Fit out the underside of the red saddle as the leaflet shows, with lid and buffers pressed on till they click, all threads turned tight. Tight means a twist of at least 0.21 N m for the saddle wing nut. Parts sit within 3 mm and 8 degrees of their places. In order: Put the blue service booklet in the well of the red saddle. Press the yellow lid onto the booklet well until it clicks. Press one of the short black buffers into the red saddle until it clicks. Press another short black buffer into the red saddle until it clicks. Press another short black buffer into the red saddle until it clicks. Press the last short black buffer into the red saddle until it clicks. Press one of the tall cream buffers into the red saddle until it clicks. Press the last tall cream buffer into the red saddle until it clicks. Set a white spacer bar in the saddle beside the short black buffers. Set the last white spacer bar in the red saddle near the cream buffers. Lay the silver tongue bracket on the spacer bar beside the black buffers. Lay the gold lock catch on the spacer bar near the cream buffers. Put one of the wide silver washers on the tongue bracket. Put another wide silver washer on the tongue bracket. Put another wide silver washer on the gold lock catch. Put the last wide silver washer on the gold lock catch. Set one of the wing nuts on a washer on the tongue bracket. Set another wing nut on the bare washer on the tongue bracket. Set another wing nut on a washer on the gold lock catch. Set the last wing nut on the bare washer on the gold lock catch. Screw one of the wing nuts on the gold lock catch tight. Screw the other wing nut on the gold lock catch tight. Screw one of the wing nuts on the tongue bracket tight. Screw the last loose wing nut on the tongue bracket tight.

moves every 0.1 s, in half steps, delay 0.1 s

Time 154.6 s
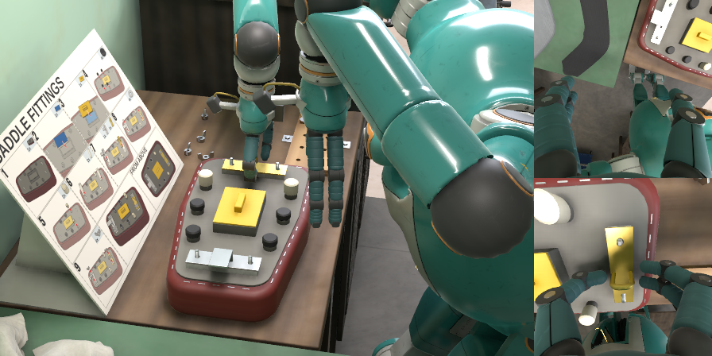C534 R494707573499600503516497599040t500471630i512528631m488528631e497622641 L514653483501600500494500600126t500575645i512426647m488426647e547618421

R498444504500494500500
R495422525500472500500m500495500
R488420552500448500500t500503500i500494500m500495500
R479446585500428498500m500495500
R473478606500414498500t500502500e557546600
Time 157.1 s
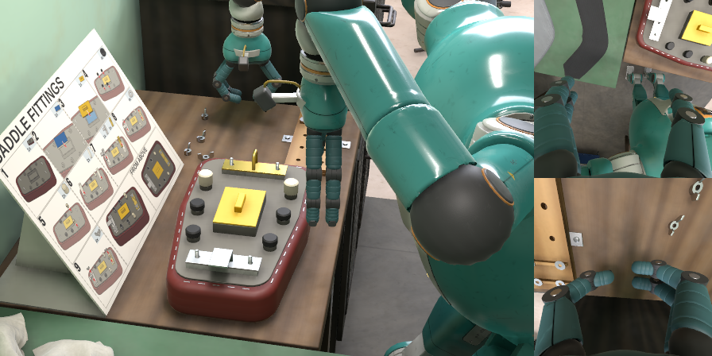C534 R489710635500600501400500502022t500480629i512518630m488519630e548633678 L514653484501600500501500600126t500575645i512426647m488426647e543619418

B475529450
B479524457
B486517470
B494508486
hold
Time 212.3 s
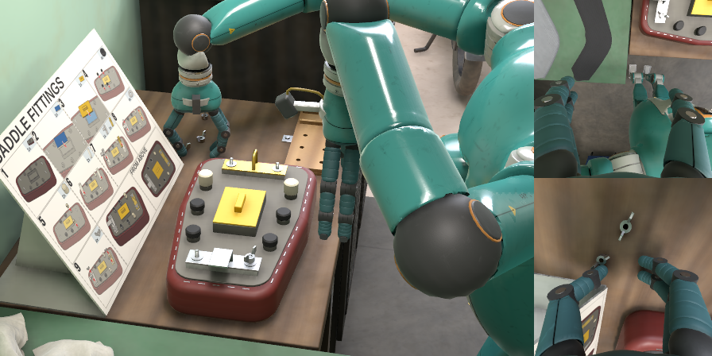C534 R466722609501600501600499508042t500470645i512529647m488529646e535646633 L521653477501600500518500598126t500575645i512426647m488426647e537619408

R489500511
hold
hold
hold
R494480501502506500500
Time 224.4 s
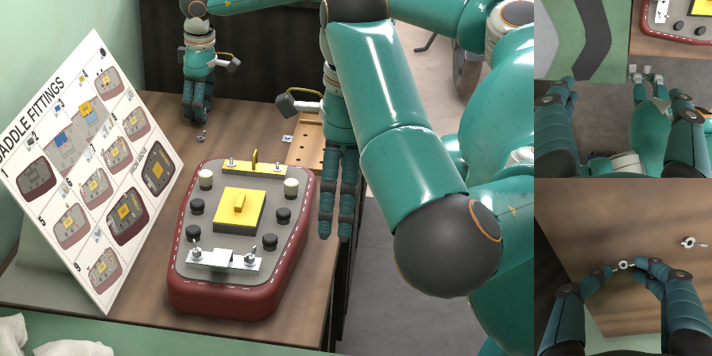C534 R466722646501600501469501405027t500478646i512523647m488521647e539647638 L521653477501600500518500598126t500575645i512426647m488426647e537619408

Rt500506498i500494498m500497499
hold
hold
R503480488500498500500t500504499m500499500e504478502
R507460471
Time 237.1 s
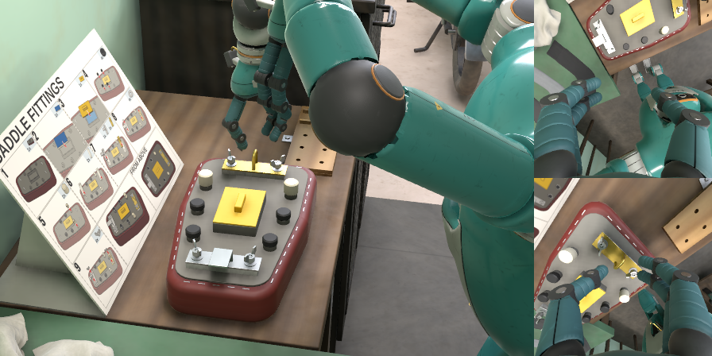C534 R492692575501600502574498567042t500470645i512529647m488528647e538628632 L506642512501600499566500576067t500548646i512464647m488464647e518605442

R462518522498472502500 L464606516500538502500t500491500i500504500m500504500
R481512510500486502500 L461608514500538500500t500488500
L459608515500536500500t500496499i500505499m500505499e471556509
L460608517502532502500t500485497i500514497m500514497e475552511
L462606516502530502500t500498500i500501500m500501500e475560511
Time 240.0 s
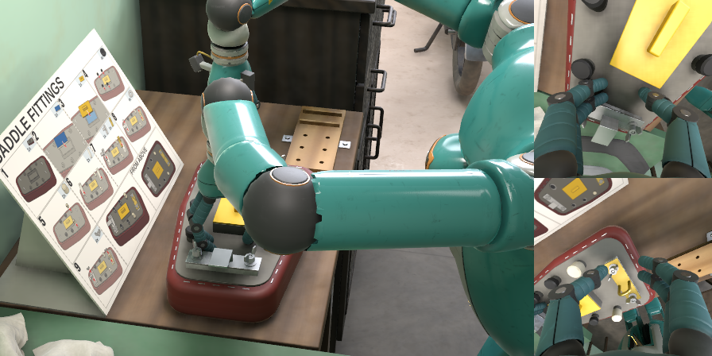C534 R483696579500600502557499582042t500470645i512529647m488529647e536632631 L484706521500600500597500524042t500530645i512471646m488471646e502640449

R498520504
R499512510
R502504516 Lt500500501i500499501m500499501
R508500521
R517500522
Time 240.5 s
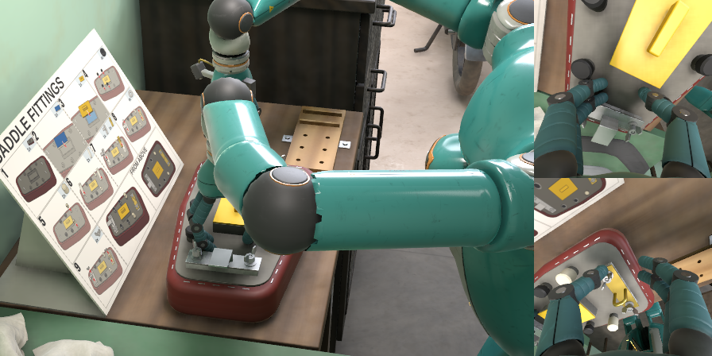C534 R484700582500600502557499582042t500470645i512529647m488529647e537634633 L484706521501600500597499524042t500530646i512471647m488471646e502640449

R524502515
R529502505 Li500498501
R529500491
R524500479t500502500e502492500
R513500472e493490489
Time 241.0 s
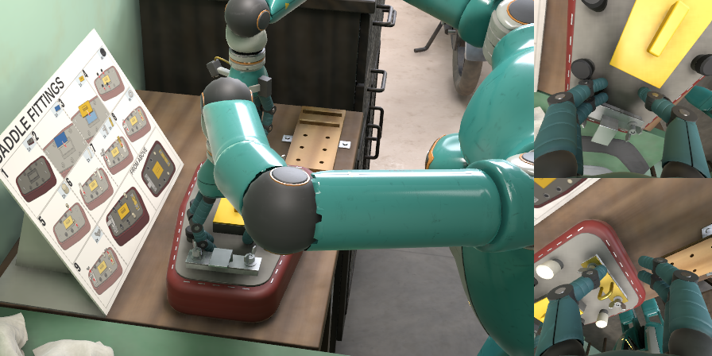C534 R490700583500600502557499582043t500469645i512529647m488529647e541634638 L484706521501600500597499524042t500530646i512471647m488471647e502640449

R502502468t500501500
R488502467
R477500472t500498500 Lm500499501
R468500483t500496501
R463502496t500495501
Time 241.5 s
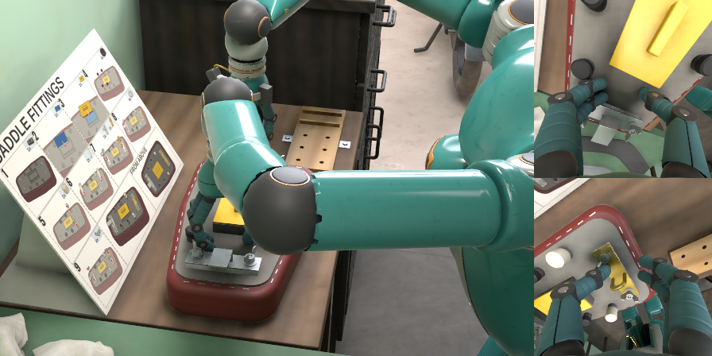C534 R490700577500600501557499582038t500474645i512529647m488529647e537633633 L484706521500600500597500524042t500530646i512471647m488471647e502640449

R463502510t500494501 Lt500501500
R468502522t500494501 Lm500499501
R479502530
R492502535
R508502533
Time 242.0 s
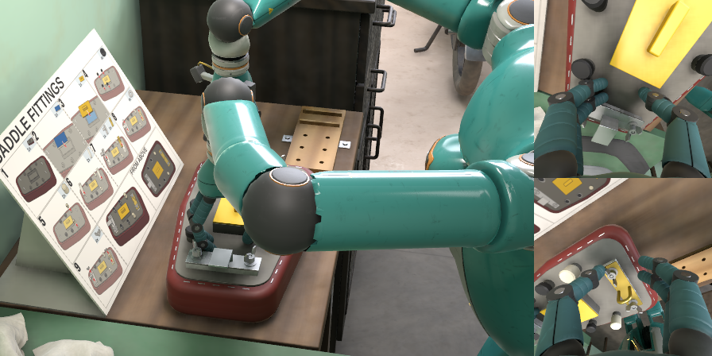C534 R483701580500600501557499582046t500466646i512529647m488529647e536634631 L484706521500600500597500524042t500530645i512471647m488471647e502640449

R519502526t500503500 Lm500498501
R526502513t500504499
R530502503t500505499
R529502491t500506499
R524502479t500506499
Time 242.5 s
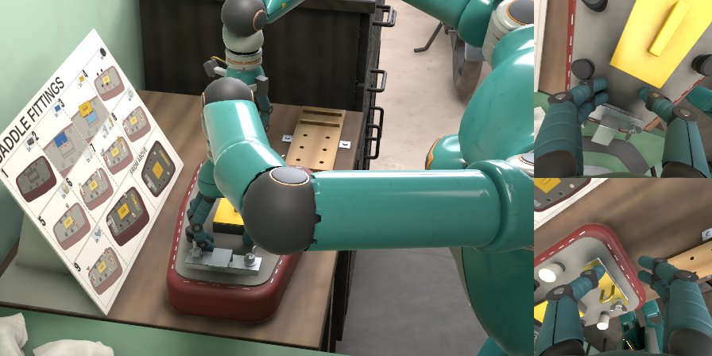C534 R488701584500600501557499582046t500466646i512529647m488529647e540634637 L484706521500600500597500524042t500530645i512471647m488471647e502640449

R513500468t500505499 Li500497500
R500500464
R486502467 Lm500498501
R475502475t500497501
R468502485t500495502
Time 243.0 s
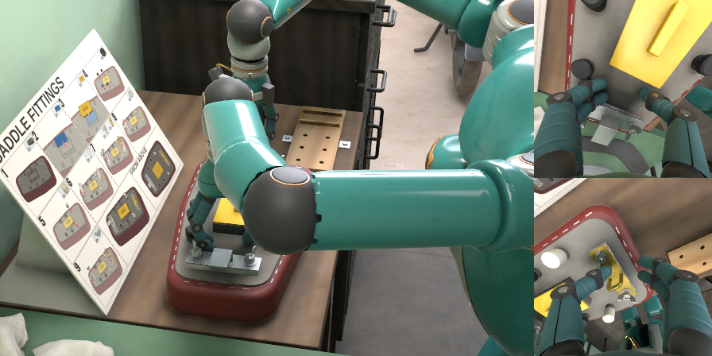C534 R491701578500600502557499582036t500476644i512529647m488529647e538634634 L484706521500600500597500524042t500530645i512470646m488471646e502640449

R463502496t500493502 Lt500501501i500499501m500498501
R465502510t500492502e493498489
R470502523t500492501
R481500532
R494502537t500498500 Li500500501
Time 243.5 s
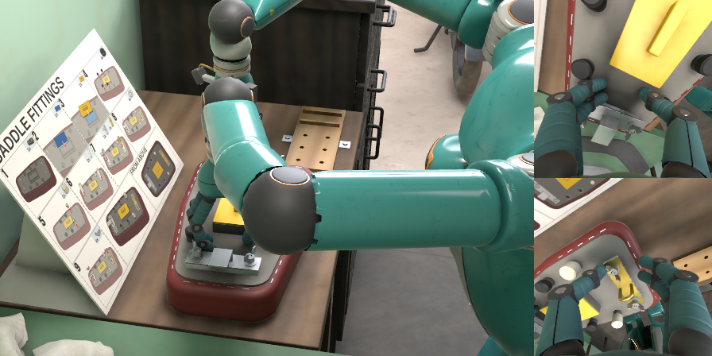C534 R484701578500600501556499583044t500468646i512529647m488529647e535634631 L484706521500600500597500524042t500530645i512470647m488471647e502640449

R507502531t500501500
R521502524t500503500
R528502513t500505500
R530502501t500506499
R527502487t500507499
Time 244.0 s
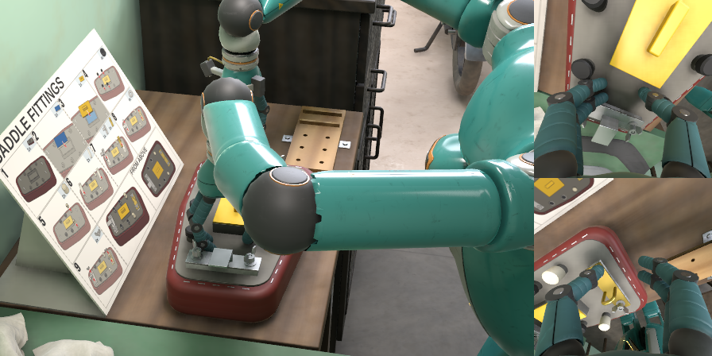C534 R488701585500600501557499582047t500465646i512529647m488529647e540634637 L484706521500600500597500524042t500530646i512470647m488471647e502640449

R522502477t500506499
R511502469t500504499
R500502466
R486502467 Lm500497501
R475502475t500497501 Li500501500
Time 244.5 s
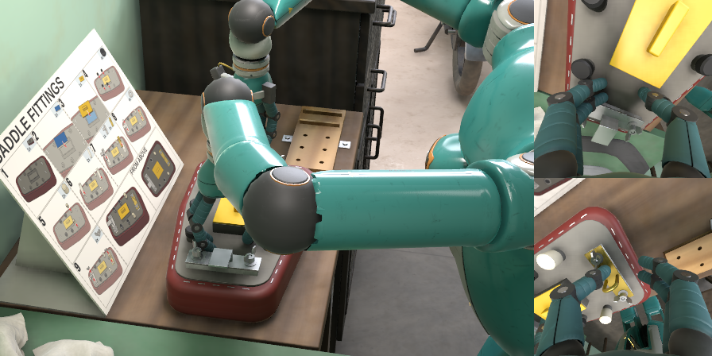C534 R491701579500600502557499582037t500475644i512529647m488529647e539633636 L484706521500600500597500524042t500530646i512470647m488471647e502640449

R468500485t500495501
R464500498t500493502
R465502510t500492502
R470502521t500491502 Lt500502501
R481502532t500492502
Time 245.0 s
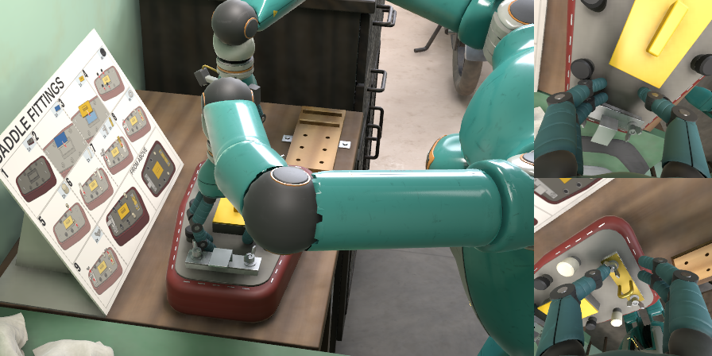C534 R484701577500600501556499583042t500470646i512529647m488529647e535634631 L484706521500600500597500524042t500530646i512470647m488471647e502640449

R496502535
R509502529t500501500
R521502522 Li500502500
R527502511t500505499 Lt500502500
R530502499t500506499e513490513
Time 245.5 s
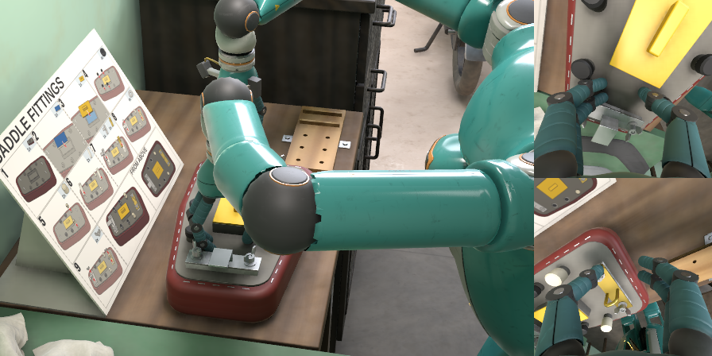C534 R486701585500600501557499582048t500464647i512529647m488529647e539635636 L484706521501600500597499524042t500530646i512471647m488471647e502640449

R527502485t500507498e506488503
R521502476t500507498
R510502467
R498502464t500502500 Lt500501501
R485502470t500499501 L502518500
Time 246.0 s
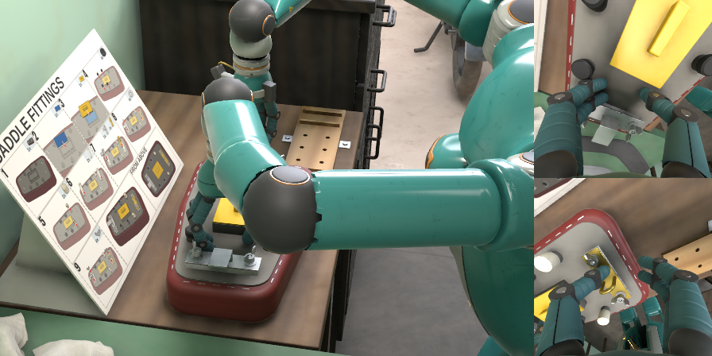C534 R491701580500600502557499582038t500474644i512529647m488529647e540633636 L484706521500600500597500524042t500530645i512471646m488471646e502640449

R475502477t500497501
R466502488t500495502 Lm500496502
R464500500t500493502
R467500514t500492502
R475502527t500492501
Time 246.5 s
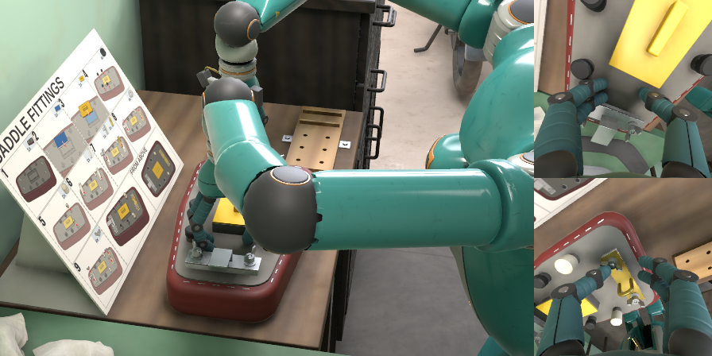C534 R486701576500600501556499583039t500473645i512529647m488529647e535634631 L484706521500600500597500524041t500530645i512472647m488471647e502640449

R487504532
R499502530 Lt500502501
R502502520
Rt500503500 Li500499500
Rt500505500 Lm500497501
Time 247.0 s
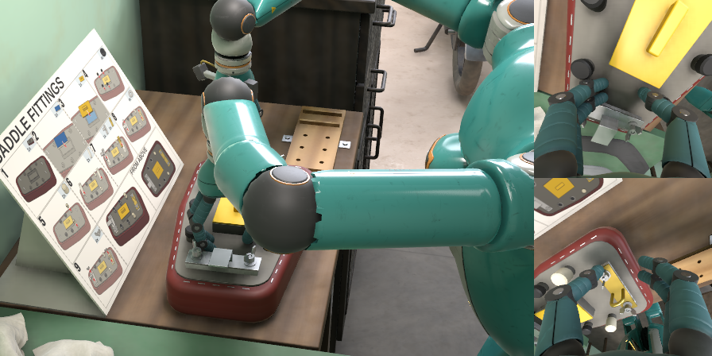C534 R484701582500600501557499582048t500464646i512529647m488529647e537634634 L484706521500600500597500524041t500530645i512472647m488471647e502640449

Rt500506499
Rt500507499
Rt500507499
R498500502500498498500t500503499i500497500m500497500 Lt500503501
R498490498500482498500t500501500i500489500m500489500 Li500499500
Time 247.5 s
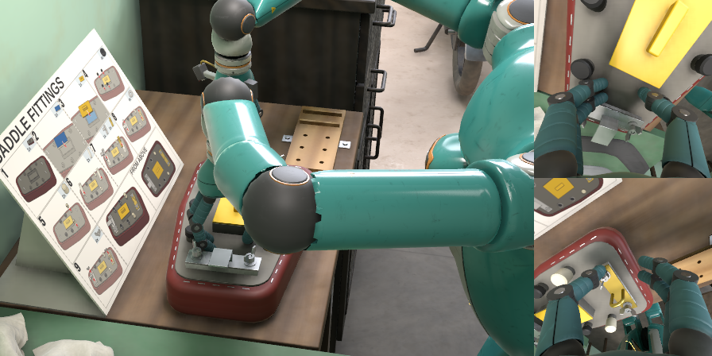C534 R484701582500600501557499582045t500467646i512529647m488529647e537635634 L484706521500600500597500524041t500530645i512472646m488471646e502640449

R497476494500462500500t500501499i500491500m500491500
R497474490500434500500t500510498i500496499m500497499
R497482488500412500500t500525493i500488495m500488495
R497490488500400500500t500536486i500479491m500479491e495498492
R497490490500396500500t500499502i500498501m500498501
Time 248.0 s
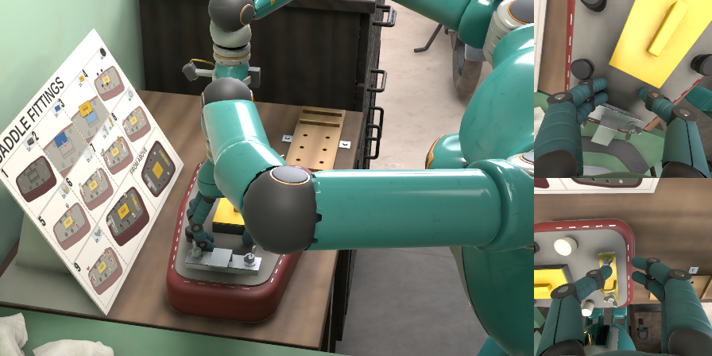C534 R484697581500600501515499599026t500476644i512519645m488520645e537634633 L484706521500600500597500524042t500530645i512471646m488471646e502640449

R497492490500396500500t500494506i500504504m500504504
R497496490500396498500t500498504i500500502m500500502 Lm500497502
R497496490500398498500t500496502i500504502m500504502
R497498488500398500500t500498501
R497502488500396500500e493502493 Lt500503501
